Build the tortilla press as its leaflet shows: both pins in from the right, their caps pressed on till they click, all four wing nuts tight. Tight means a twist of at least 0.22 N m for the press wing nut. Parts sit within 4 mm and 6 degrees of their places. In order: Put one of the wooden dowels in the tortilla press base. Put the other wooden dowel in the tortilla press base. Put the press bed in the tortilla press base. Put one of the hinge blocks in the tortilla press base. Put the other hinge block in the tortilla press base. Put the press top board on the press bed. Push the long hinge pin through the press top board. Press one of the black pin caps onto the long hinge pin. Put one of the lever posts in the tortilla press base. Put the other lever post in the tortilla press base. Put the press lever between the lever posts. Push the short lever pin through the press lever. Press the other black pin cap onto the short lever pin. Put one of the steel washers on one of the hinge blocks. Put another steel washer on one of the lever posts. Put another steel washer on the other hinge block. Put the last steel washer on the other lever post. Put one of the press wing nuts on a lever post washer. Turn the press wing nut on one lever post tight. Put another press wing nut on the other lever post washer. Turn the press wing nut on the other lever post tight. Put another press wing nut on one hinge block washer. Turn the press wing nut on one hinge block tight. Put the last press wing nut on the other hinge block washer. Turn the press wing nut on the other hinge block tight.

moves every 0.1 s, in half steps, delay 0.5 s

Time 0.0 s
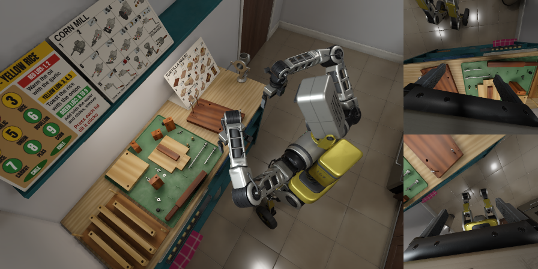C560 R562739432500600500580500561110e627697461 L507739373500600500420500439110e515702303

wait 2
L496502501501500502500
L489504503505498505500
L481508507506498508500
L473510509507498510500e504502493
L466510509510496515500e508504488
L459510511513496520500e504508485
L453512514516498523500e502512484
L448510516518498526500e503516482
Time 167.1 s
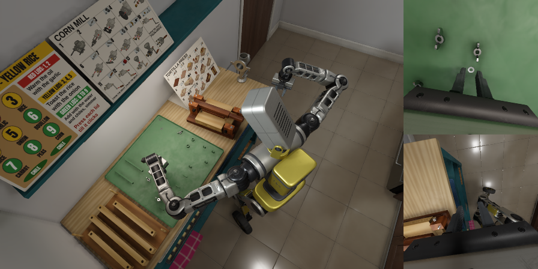C560 R583769467499600500588500452034e649740455 L407816365500600500561500579024e443751303

hold
L500504500500500500497
hold
L499504498500500500497
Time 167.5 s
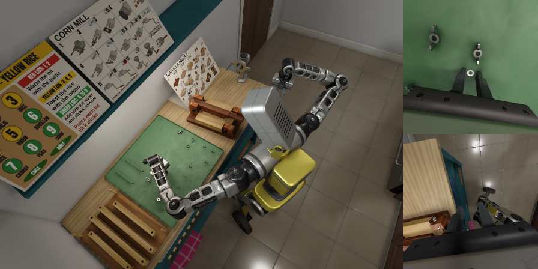C560 R583769467499600500588500452034e649740455 L407818365500600500560500580023e443751303

hold
L499504498498500499497
hold
L499502498
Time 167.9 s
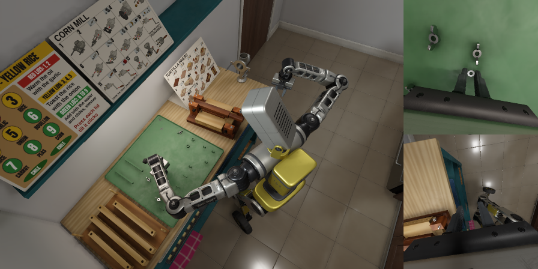C560 R583769467499600500588500452034e649740455 L407818365500600500560500580017e443751303

L499492498500500500496
L499482498500500500509
L500484500
hold
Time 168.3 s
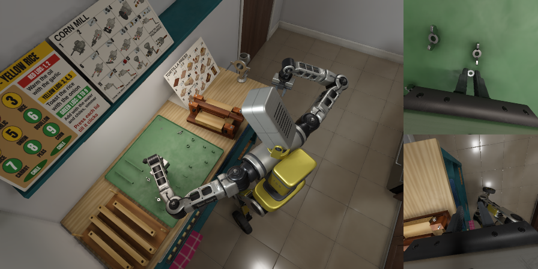C560 R583769467499600500588500452034e649740455 L407818365500600500561500580014e443751304

hold
hold
hold
hold
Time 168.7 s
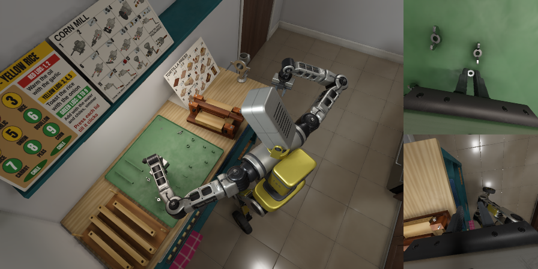C560 R583769467499600500588500452034e649740455 L407816365500600500561500580014e443751303

L500468500
L500434500
L500410500e499480496
L500400500e498478501
L500396500
L500398500
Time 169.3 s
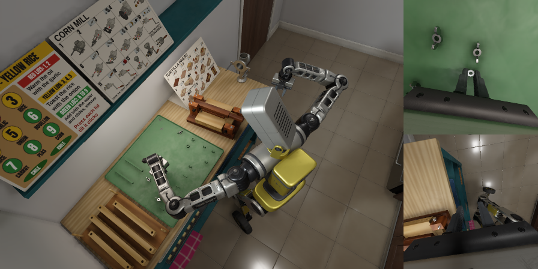C560 R583769467499600500588500452034e649740455 L407815365500600499561500579014e443751303

L500414500
L500434500
L500464500
hold
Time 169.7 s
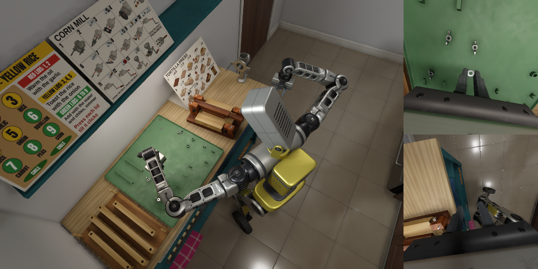C560 R583768467499600500588500452034e649740455 L407794365500600500561500580014e443747302

hold
hold
hold
B500500499
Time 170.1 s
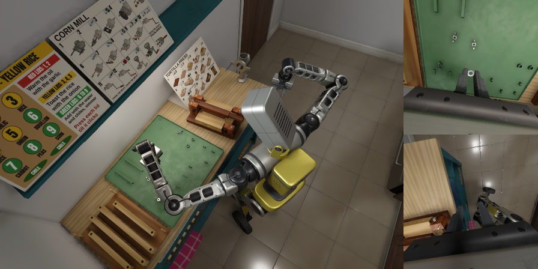C560 R583769467499600500588500452034e650740455 L407777365500600500561500580014e442744306

B500500494
B500500485
B500500475
R502500501 L501500502 B500500465
B500500456
B500500447
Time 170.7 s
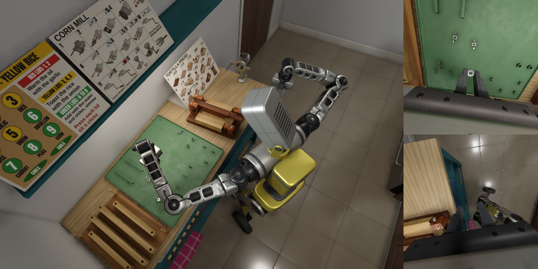C560 R583769467499600500588500452034e650740454 L407777365500600500561500579014e441744306

B500500440
R502500501 L499500502 B500500434
B500500429
B500500425
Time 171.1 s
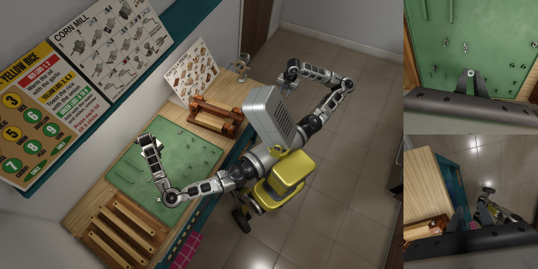C560 R591768465499600500584500446034e657740448 L408777376500600500566500575014e438744315

B500500423
L502498501 B500500422
B500500423
L500500500 B500500425
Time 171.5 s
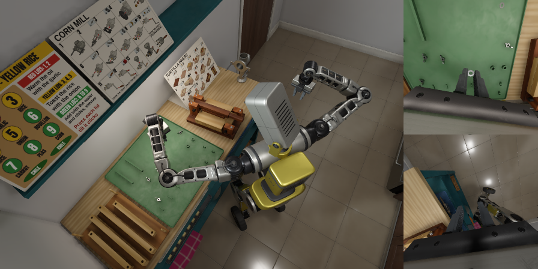C560 R614768457499600500571500430034e676740423 L416777409500600499580500559014e432744346

B500500429
B500500434
B500500440
L500500500502500501500 B500500447
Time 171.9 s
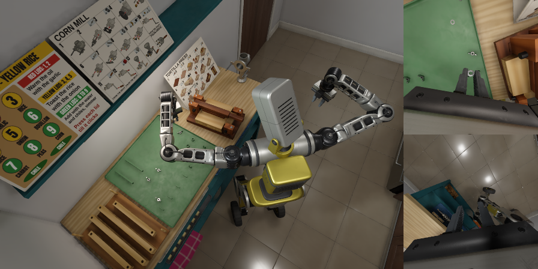C560 R637768442499600500552500415034e689740394 L433777442500600499592500538014e434744378

L498500499 B500500455
R498500499 B500500464
L499500498 B500500474
R499500502 B500500484
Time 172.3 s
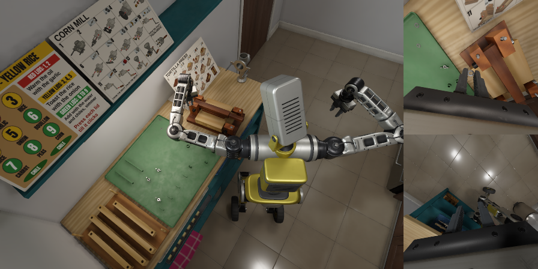C560 R654768424499600500533500405034e694740367 L455777468500600499598500518014e441744404

R499500502 L499500498
L498500499
hold
hold
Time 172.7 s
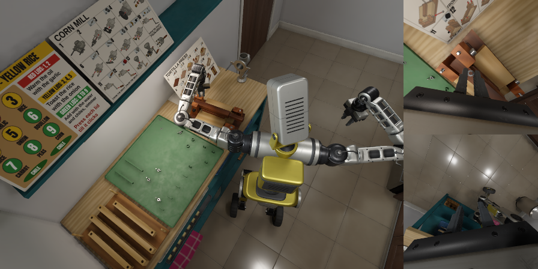C560 R662769412499600500520500402034e695740352 L470777481500600500600500505014e448744417

L494500500
L465498505
L437500511500498500500
L433510516
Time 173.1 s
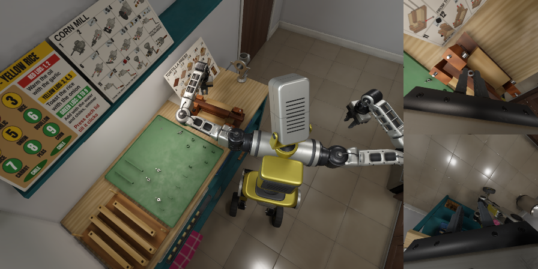C560 R663769410499600500518500402034e695740351 L472777483500600500600500503014e448744418

L446518520502498501500
L471514515
hold
hold
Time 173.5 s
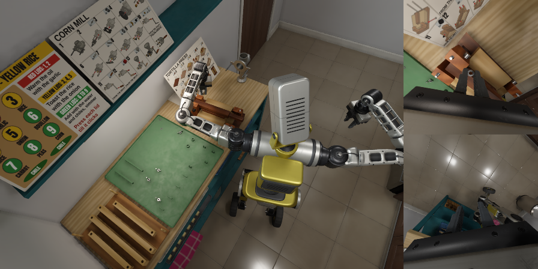C560 R663769410499600500518500402034e695740351 L467777483500600500600500503014e448744417

hold
hold
hold
hold
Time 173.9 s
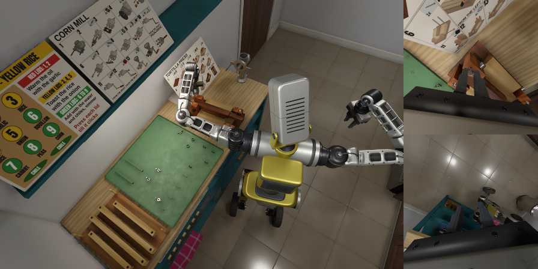C560 R663769410499600500518500402034e695740351 L458779487500600501600500504014e448744418

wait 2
L500506500
L500514500
L500518500
L500516500
L500516500
L500516500
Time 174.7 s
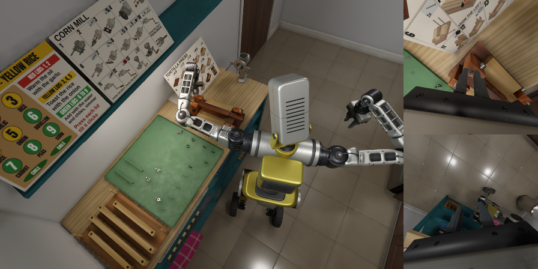C560 R663769410499600500518500402034e695740351 L458780487500600501600500504014e448744417

L500510500
hold
hold
L500502500500500500510
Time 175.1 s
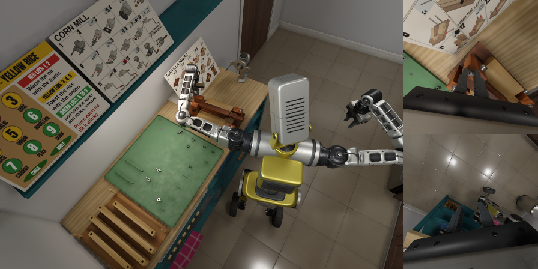C560 R663769410499600500518500402034e695740351 L458783487500600501600500504014e447745417

hold
hold
hold
L496486499
L493458496
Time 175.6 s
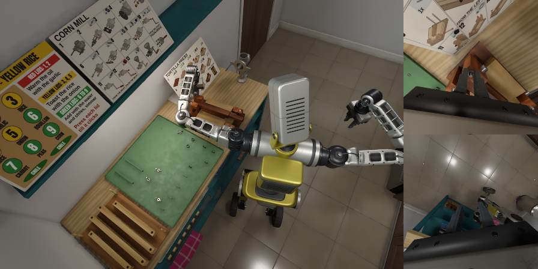C560 R663769410499600500518500402034e695740351 L458785487500600501600500504014e447745416

L474456482500506500500
L440488462500512500500
L417514447498516499500
L412524444498518499500
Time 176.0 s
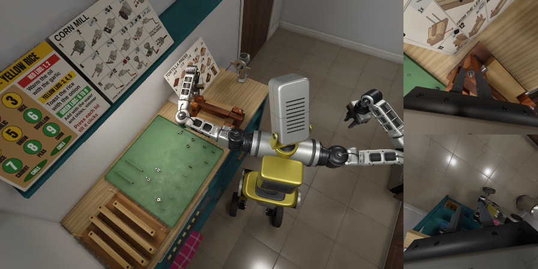C560 R663769410499600500518500402034e695740351 L458784486500600501600500504024e447745416

L414524444500518500500
L412526444500518500500
L412526444500518500500
L413524446500516500500
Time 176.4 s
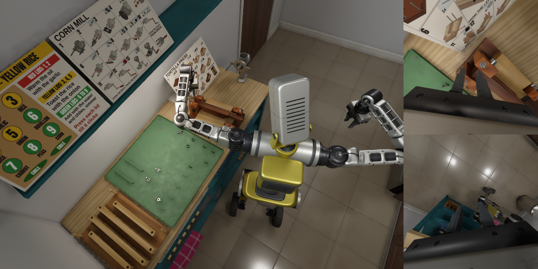C560 R663769410499600500518500402034e695740351 L446780479500600500600500497024e444744409

L413524446499516502500
L412526444499518502500e494500471
L416532445500518500500e496502478
L420542450500520500500e497502487
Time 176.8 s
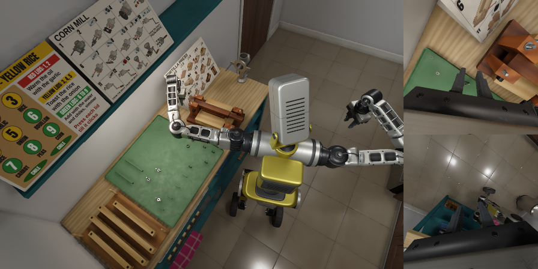C560 R663769410499600500518500402034e695740351 L426785467500600500598500482024e440742397

L433558458500516500500
L450574469499508502500
L470578481499504502500
L488568492
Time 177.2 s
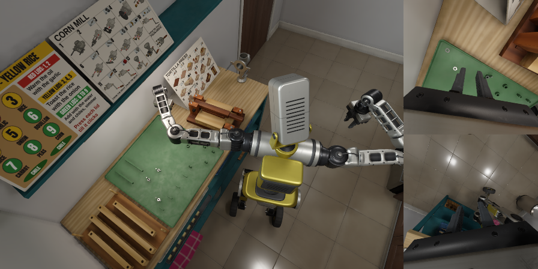C560 R663769410499600500518500402034e695740351 L407792454500600500595500470024e439742390

L497546497
L500520500
L500504500
hold
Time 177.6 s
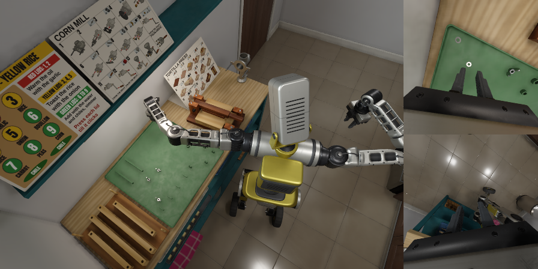C560 R663769410499600500518500402034e695740351 L396807447500600500593500462024e439742391

hold
L500516500
L501532502
L501530502
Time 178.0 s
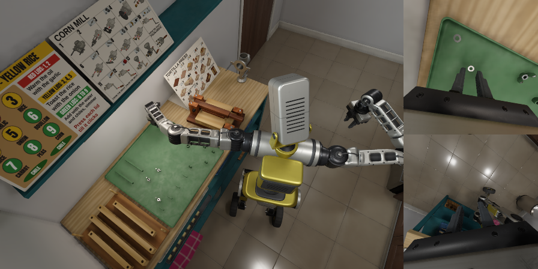C560 R663769410499600500518500402034e695740351 L395813447500600500592500462024e439743392

L500516500
L500506500
hold
hold
L498504499500500500497
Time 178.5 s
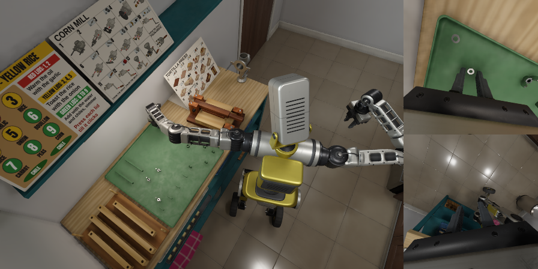C560 R663769410499600500518500402034e695740351 L395817447500600500592500462024e439743393

hold
L500504500500500500497
hold
L500504500500500500497
hold
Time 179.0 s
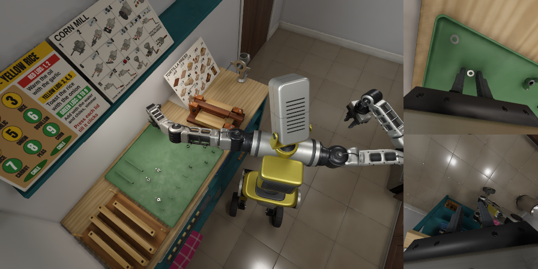C560 R663769410499600500518500402034e695740351 L395818447500600500592500462024e439744394

L500504500500500500497
hold
L500502500
L500492500500500500496
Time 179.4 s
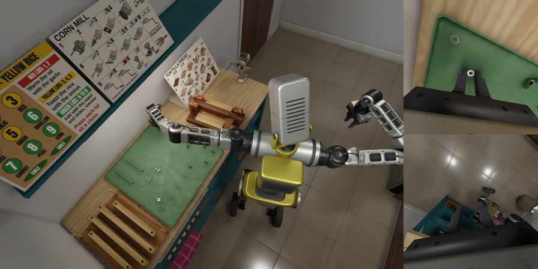C560 R663769410499600500518500402034e695740351 L395818447500600500593500462015e439744394

L498482499500500500509
L498484499
L500494500
hold
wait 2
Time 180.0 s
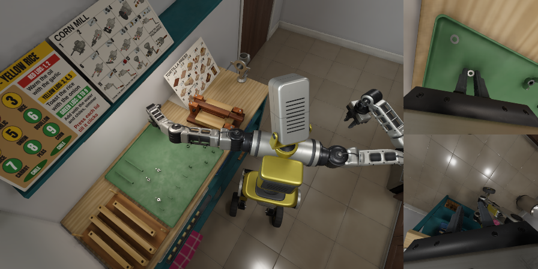C560 R663769410499600500518500402034e695740351 L395817447500600500593500462015e439743393

hold
L502468501
L502434501
L502412499
L506402500e497500487
L524402503498502499500
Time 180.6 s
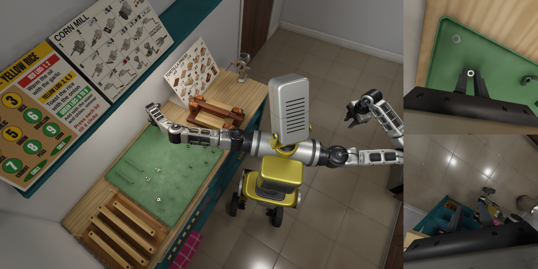C560 R663769410499600500518500402034e695740351 L395816447500600500593500462015e439743393

L546412505498504499500
L571434506498516499500
L589458509500528500500
L601480510500530500500
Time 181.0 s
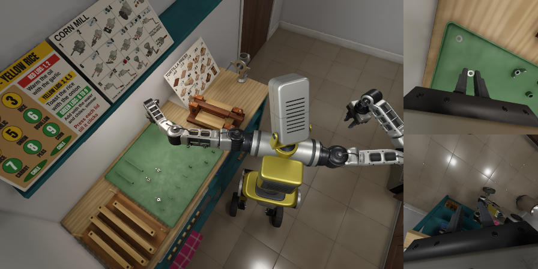C560 R663769410499600500518500402034e695740351 L396800447500600500592500462015e439742389

L607494510499528498500
L609500510499526498500e499506489
L607502512499526498500
L607502512499526498500
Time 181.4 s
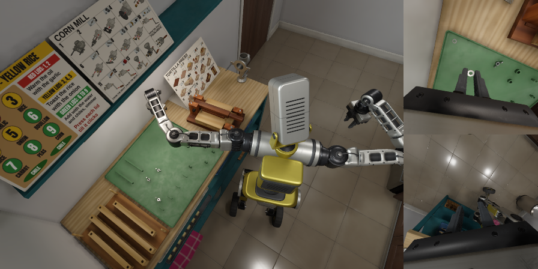C560 R663769410499600500518500402034e695740351 L408783449499600500589501454015e438740383

L609504510499528498500
L609502510501528498500
L607502512501526498500
L607502512499526498500
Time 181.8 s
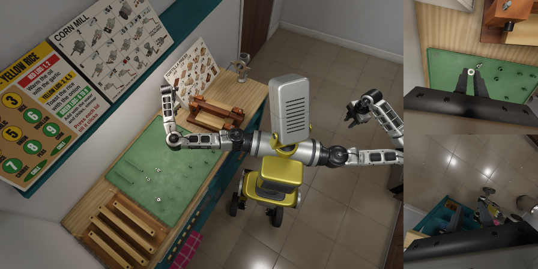C560 R663768410499600500518500402034e695739351 L431781451499600500577501436015e438740380

L607500512498526499500e505512555
L606500509500526500500
L605500511501526498500
L605500511501526498500
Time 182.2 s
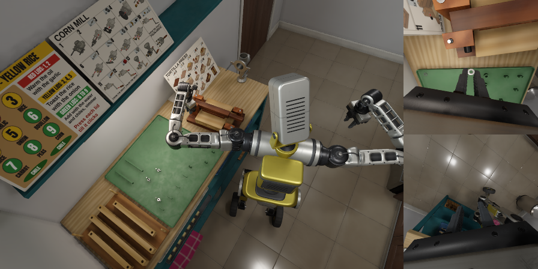C560 R663769410499600500518500402034e695739351 L454782453499600500562501422015e438740385

L605500511500526500500
L605500511498526499500
L605500511499526498500
L606500509501526498500e548504586
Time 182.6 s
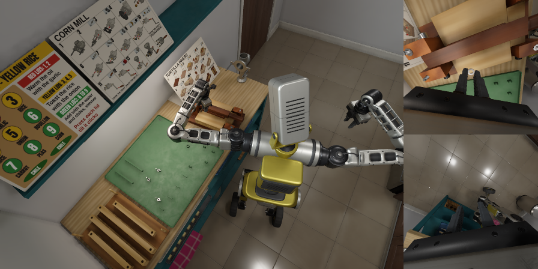C560 R663769410499600500518500402034e695740351 L478782455499600500545501411015e440743399

L603502510500526500500e555498584
L593514510500524500500e558506573
L577528507501520498500
L546542505
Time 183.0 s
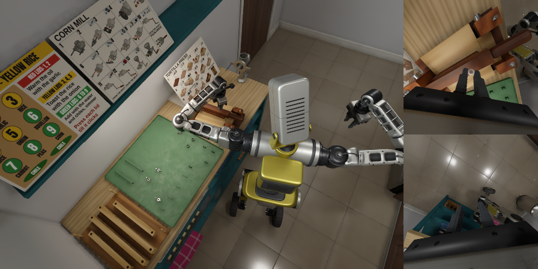C560 R663769410499600500518500402034e695740351 L502782458499600500527500404015e448745418

L518546503501504498500
L504530501
hold
hold
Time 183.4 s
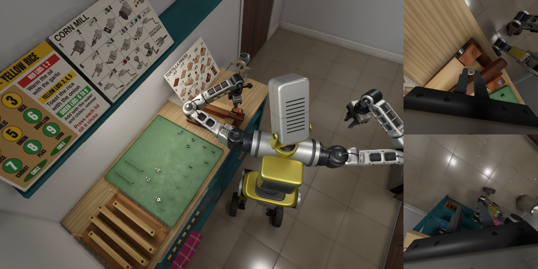C560 R663769410499600500518500402034e695740351 L523784460499600500508500400015e460747434

hold
L496506499
L492512500
L494516500
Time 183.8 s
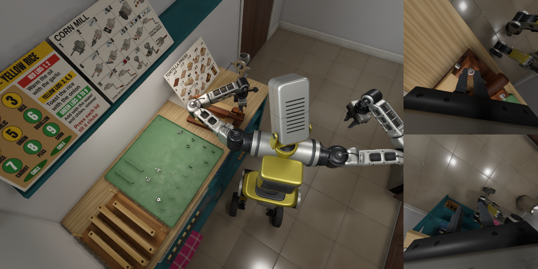C560 R663769410499600500518500402034e695740351 L527791460500600500504500400015e461749435

L498516499
L501516498
L500516500
L500510500
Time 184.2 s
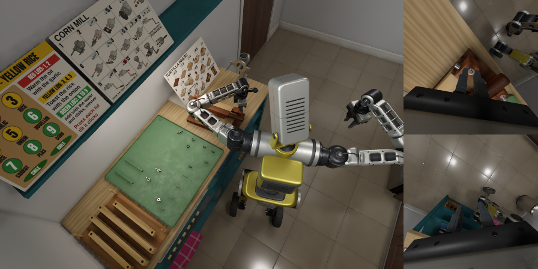C560 R663769410499600500518500402034e695740351 L527793460500600500504500400015e460749434

L500504500
hold
hold
L500500500500500500510
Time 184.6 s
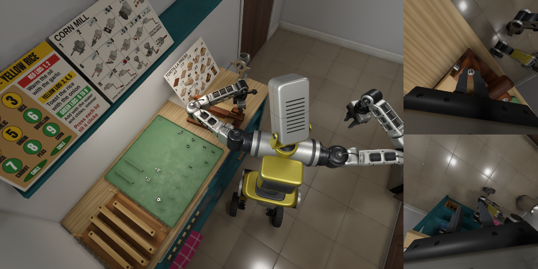C560 R663769410499600500518500402034e695740351 L526796460500600500504500400015e460750433

L500500500500500500509
hold
hold
L496484499
L492454500
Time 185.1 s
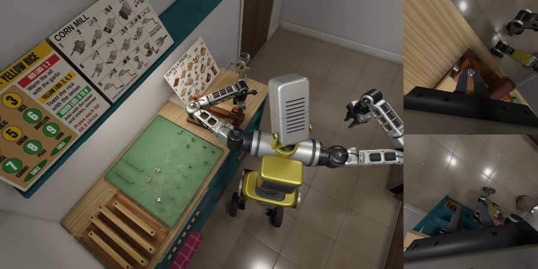C560 R663769410499600500518500402034e695740351 L526797460500600500504500400017e460751433

L468444501499498502500
L429462503499498504500
L401478505501498504500
L393482505500498506500
L393484503498498506500
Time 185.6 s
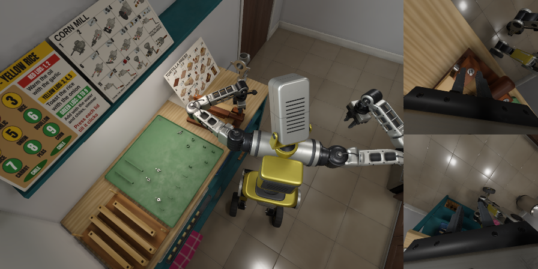C560 R663769410499600500518500402034e695740351 L526794460500600500504500400024e460749433

L393486503498498506500
L391486502498498506500
L393484505500498506500
L393484505500498506500
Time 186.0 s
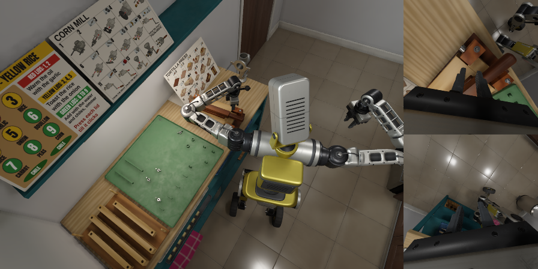C560 R662768410499600500518500402034e695740351 L509786461497600500506500400024e450746421

L393486503
L393486503499498504500
L393484505500498506500
L393484505500498506500
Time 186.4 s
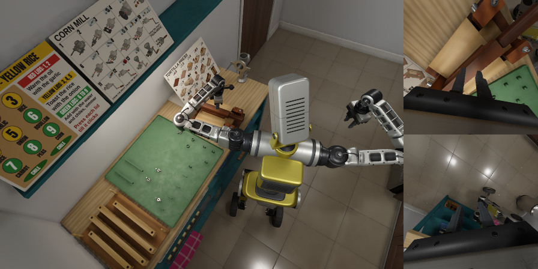C560 R663769410499600500518500402034e695740351 L485782462494600499507500400024e443744407

L393486505500498506500
L395486505500498506500e498502493
L395484504500498506500e498504501
L393484503500498506500e502504509
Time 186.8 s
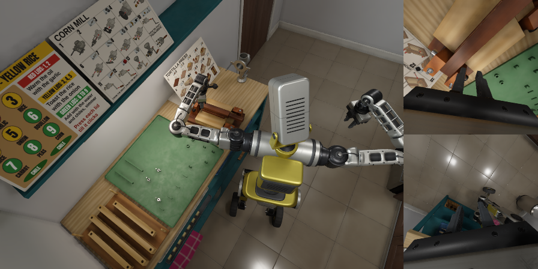C560 R663769410499600500518500402034e695740351 L464779462491600499509499400024e440742399

L393484505500498506500
L394484507500498506500
L394486507500498508500
L395498505500498508500
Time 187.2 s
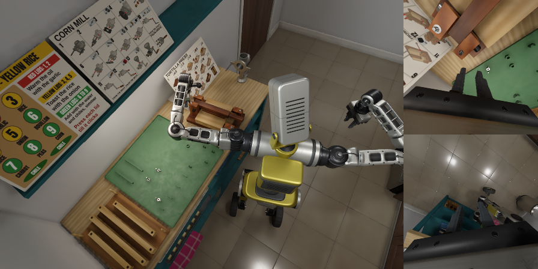C560 R663769410499600500518500402034e695740351 L437776464487599498510500401024e440742396

L398514507500498508500
L413538507500498506500
L438566507
L463584506
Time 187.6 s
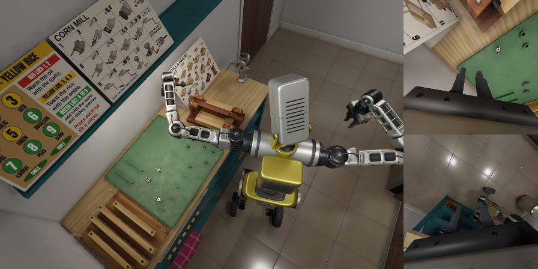C560 R663769410499600500518500402034e695740351 L413772464484599498512500401024e441742401

L484592504
L495596503501500502500
L501596502
L501586502
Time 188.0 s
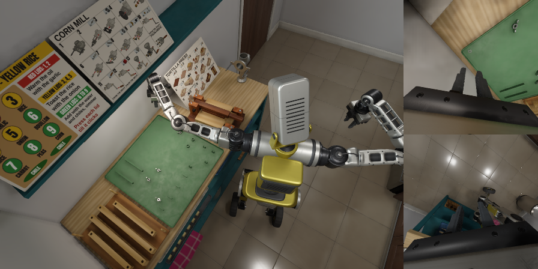C560 R663769410499600500518500402034e695740351 L393778465481598497514500401024e444743410

L502572501
L500550500
L500522500
hold
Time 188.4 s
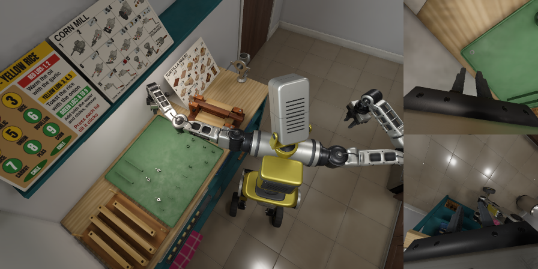C560 R663769410499600500518500402034e695740351 L389799465479598497514500401024e443747408

hold
hold
L499516502
L499532502
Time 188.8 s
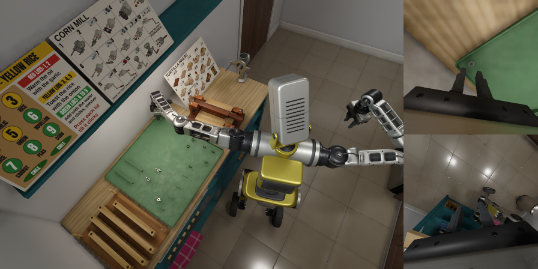C560 R663769410499600500518500402034e695740351 L389812465479598498514500401024e444749409

L499530502498500499500
L498516499
L502506501
hold
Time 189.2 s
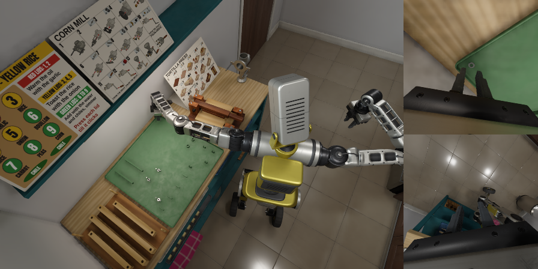C560 R663769410499600500518500402034e695740351 L389814465479598498514501401024e444750410

hold
L500504500500500500497
hold
L500504500500500500497
